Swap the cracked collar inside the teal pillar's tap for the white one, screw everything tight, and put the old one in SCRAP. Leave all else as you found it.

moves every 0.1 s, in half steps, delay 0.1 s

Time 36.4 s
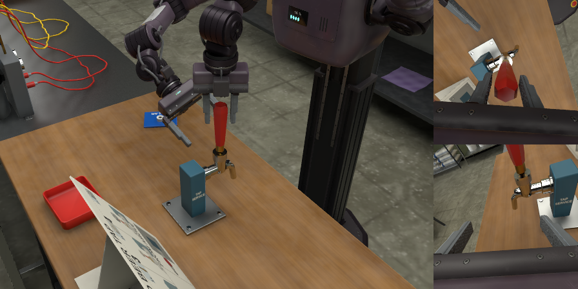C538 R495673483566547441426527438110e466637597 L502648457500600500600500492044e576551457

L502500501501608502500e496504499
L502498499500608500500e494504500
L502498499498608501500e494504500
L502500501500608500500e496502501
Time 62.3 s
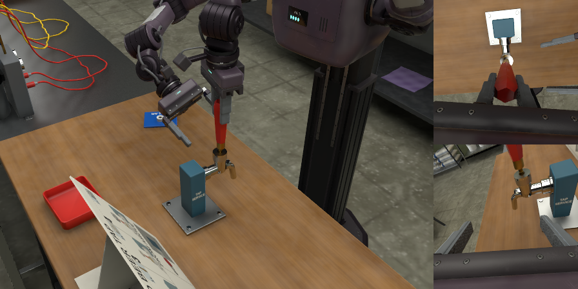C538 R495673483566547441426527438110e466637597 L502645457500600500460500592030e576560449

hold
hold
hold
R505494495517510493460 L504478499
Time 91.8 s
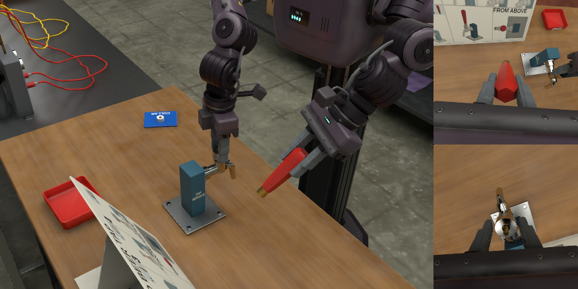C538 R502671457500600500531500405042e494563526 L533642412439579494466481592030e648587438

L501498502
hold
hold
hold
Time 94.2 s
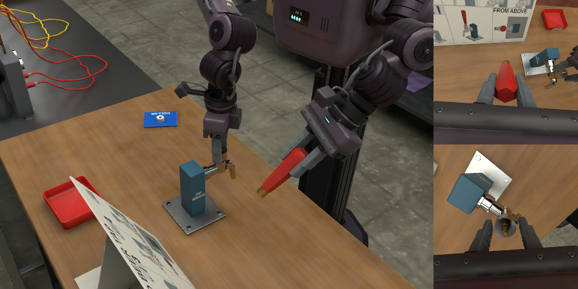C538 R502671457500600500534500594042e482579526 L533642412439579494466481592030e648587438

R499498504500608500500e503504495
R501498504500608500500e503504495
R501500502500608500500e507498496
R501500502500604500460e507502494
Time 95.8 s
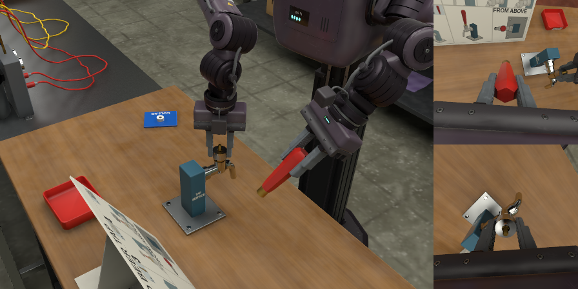C538 R502671457500600500600500504031e483578526 L533642412439579494466481592030e648587438

R501498504500392500500e522472496
R501498504500392500500
R501498504500392500500
R501498504500392500500e528472494
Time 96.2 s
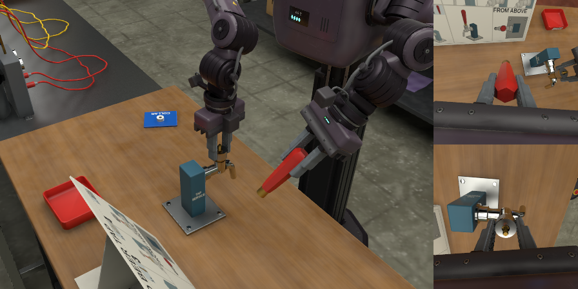C538 R502671457500600500565500576031e487572526 L533642412439579494466481592030e648587438

R501498504500392500500
R501498504500392500500e519486495
R501498504500392500500e509498495
R502498506500392500500e507500496
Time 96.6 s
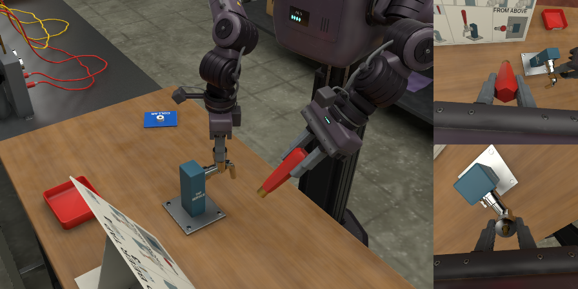C538 R502671457500600500487500599031e491566526 L533642412439579494466481592030e648587438

R502498506500390500500e505502496
R502498506500392500500e503504495
R502498506500392500500e501504496
R502498506500392500500e499506496
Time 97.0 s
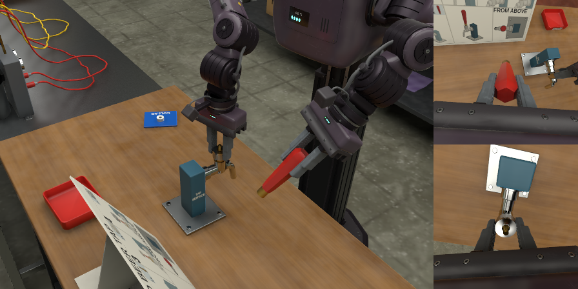C538 R502671457500600500417500556031e492565526 L533642412439579494466481592030e648587438

R502498506500392500500e501506496
R501498504500392500500e505502496
R499498504500392500500e503504495
R499498504500392500500e501504496
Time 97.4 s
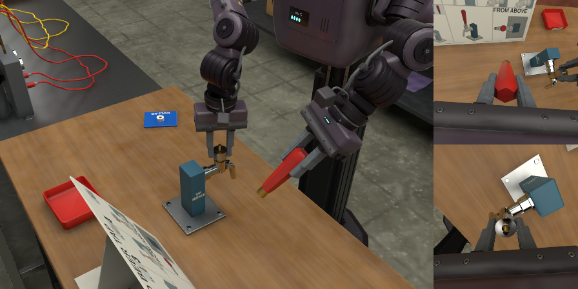C538 R502671457500600500403500476031e492565526 L533642412439579494466481592030e648587438

R499498504500392500500e501506496
R499496504500392500500e503504497
R499496504500392500500e501504498
R501498504500394500500e503504495
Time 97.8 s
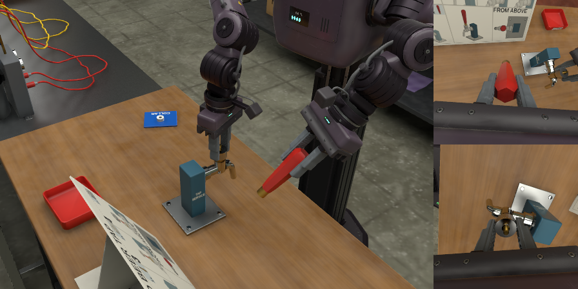C538 R502671457500600500453500412031e492565526 L533642412439579494466481592030e648587438

R501498504500402500500e503504495
R499498504500438500500
hold
hold
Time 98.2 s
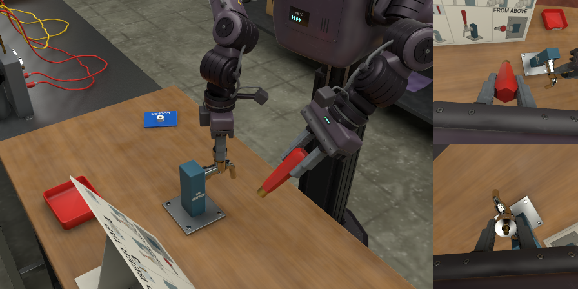C538 R502671457500600500509500400031e492565526 L533642412439579494466481592030e648587438

hold
R501496504
R501494504
R501490504
R501490504
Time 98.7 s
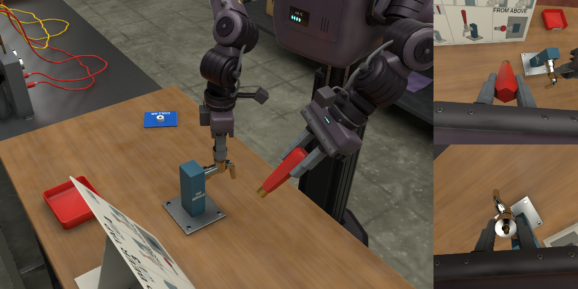C538 R502670457500600500508500400031e492565526 L533642412439579494466481592030e648587438

R499492502
hold
hold
R501498504
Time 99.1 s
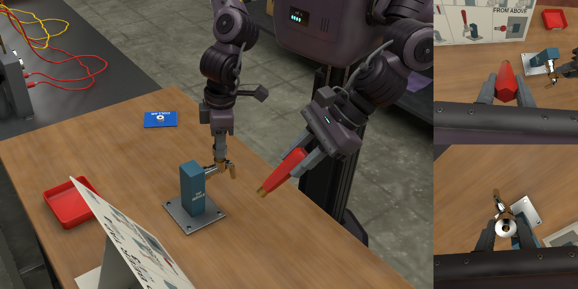C538 R502669457500600500508500400031e492564527 L533642412439579494466481592030e648587438

hold
R501488504
R499472504
R499460504
R501454504
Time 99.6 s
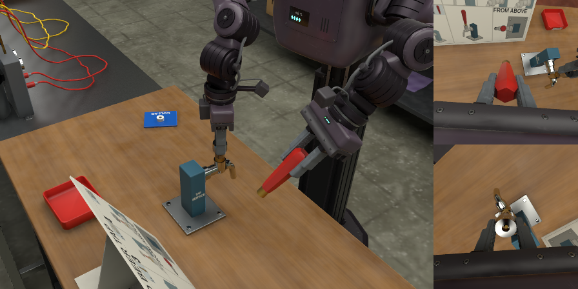C538 R502665457500600500508500400031e492562528 L533642412439579494466481592030e648587438

R504454515500512500500
R506458538500534500500
R510490559500556500500
R514538573500568500500
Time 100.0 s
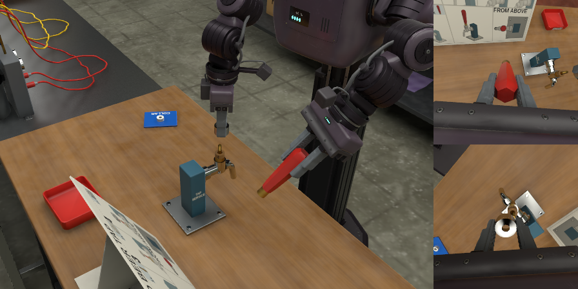C538 R503656462500600499490499400031e491557533 L533642412439579494466481592030e648587438

R515574577502572499500
R514588573500570500500
R514590567500564500500
R513588561500558500500
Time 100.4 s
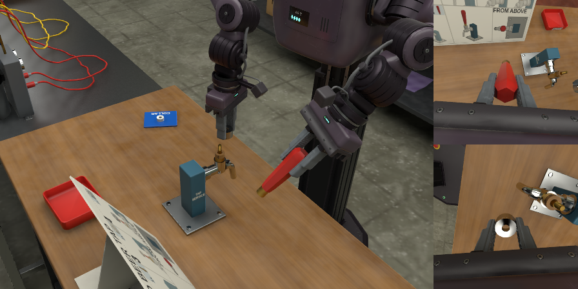C538 R506673478500600500441500420031e479565538 L533642412439579494466481592030e648587438

R512582551500548500500
R508574535500532500500
R504570522500518500500
R501568510498508501500
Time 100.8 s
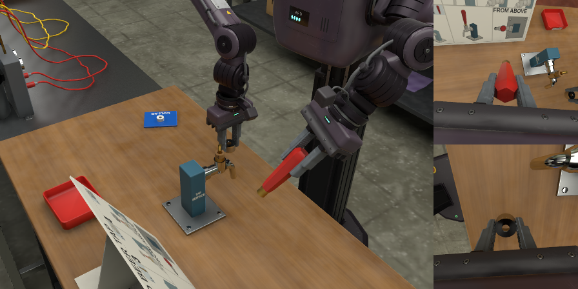C538 R508691487500600501419500442031e473577537 L533642412439579494466481592030e648587438

R501558504
R501540502
R501526504e504512491
R499518502
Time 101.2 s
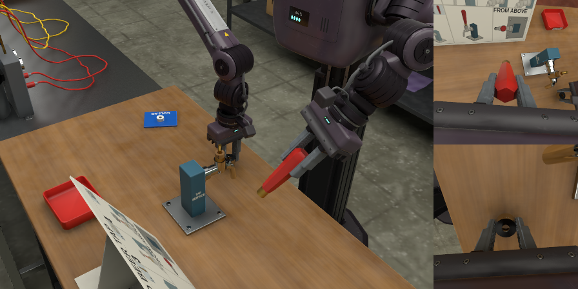C538 R508703488500600500417500444031e472586534 L533642412439579494466481592030e648587438

R499510502500500500519
hold
hold
hold
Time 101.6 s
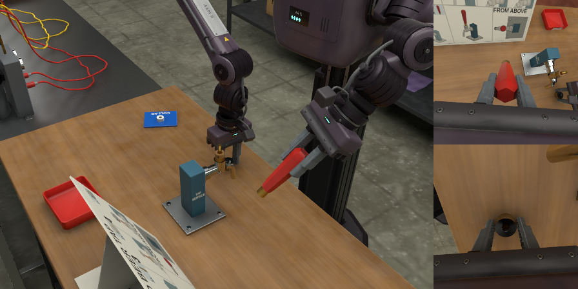C538 R508705488500600500417500444044e473587533 L533642412439579494466481592030e648587438

hold
R501500502
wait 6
R501500502
hold
hold
hold
R499464502
